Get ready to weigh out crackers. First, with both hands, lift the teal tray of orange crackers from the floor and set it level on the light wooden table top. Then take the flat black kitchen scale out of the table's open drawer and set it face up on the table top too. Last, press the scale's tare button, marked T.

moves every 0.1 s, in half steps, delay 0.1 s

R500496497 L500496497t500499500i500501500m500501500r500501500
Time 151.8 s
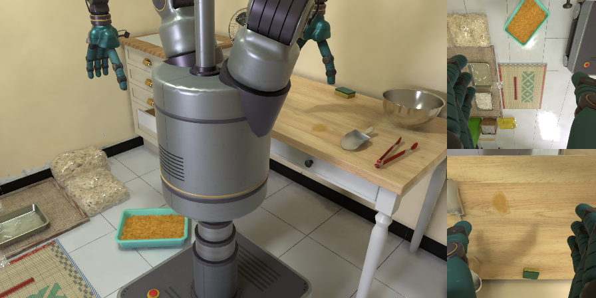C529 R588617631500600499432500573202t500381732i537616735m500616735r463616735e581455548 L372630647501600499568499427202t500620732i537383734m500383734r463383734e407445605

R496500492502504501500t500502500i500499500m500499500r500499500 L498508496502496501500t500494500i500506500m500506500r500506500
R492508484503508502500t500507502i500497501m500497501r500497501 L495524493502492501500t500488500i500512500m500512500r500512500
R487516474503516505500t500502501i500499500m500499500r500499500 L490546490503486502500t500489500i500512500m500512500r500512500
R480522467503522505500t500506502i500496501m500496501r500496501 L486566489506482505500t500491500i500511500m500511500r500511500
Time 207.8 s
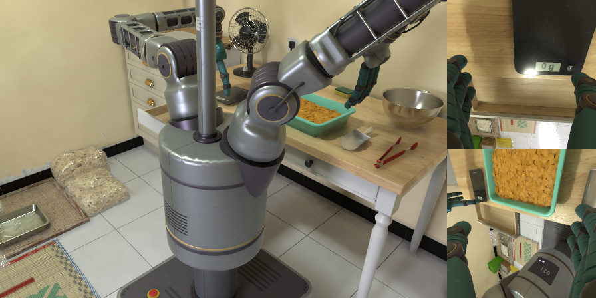C529 R607608588460578548552563442202t500380731i537617734m500617734r463617734e615498445 L484653705495600506568507427202t500619732i537383735m500383735r463383735e395575640

L465408467
L461432462e472432468
L465442467e476432469
R500496497 L474454475t500500499e486454479
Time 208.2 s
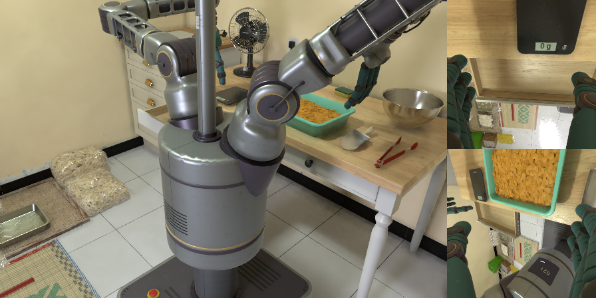C529 R607607588460578549552563442202t500380731i537617734m500617734r463617734e616498445 L477637699495600507568508427202t500620732i537383735m500383735r463383735e389562633

L484470482
L492486491
hold
L500496497
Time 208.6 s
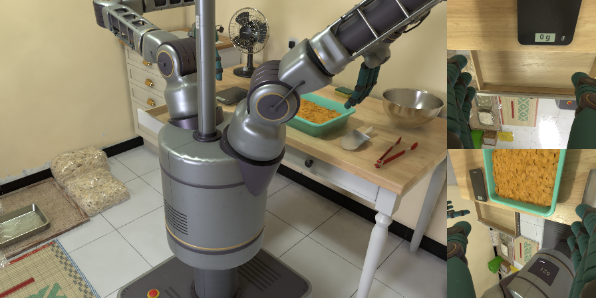C529 R607607588460578549552563442202t500380731i537617734m500617734r463617734e616498445 L474632696495600506568507427202t500620732i537383735m500383735r463383735e386556629

hold
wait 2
L500494497
hold
hold
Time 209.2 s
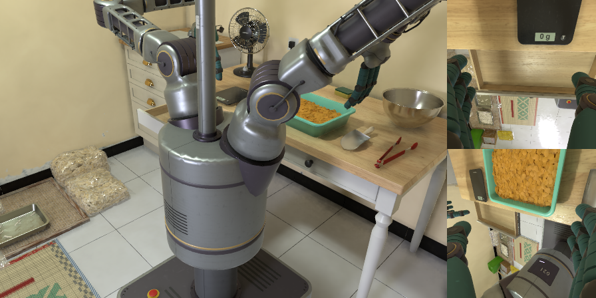C529 R607607588460578549552563442202t500380731i537617734m500617734r463617734e616498445 L474632696495600505568507427202t500620732i537383735m500383735r463383735e386555630

hold
hold
hold
hold
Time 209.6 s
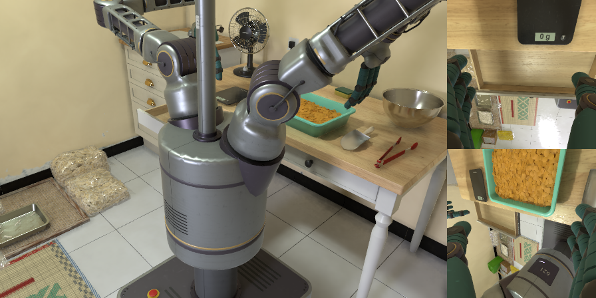C529 R607607588460578549552563442202t500380731i537617734m500617734r463617734e616498445 L474632696495600505568507427202t500620732i537383735m500383735r463383735e386555630

hold
hold
hold
hold
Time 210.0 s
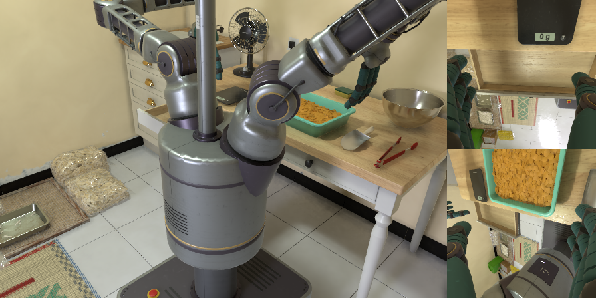C529 R607607588460578549552563442202t500380731i537617734m500617734r463617734e616498445 L474632696495600505568507427202t500620732i537383735m500383735r463383735e386555630

done
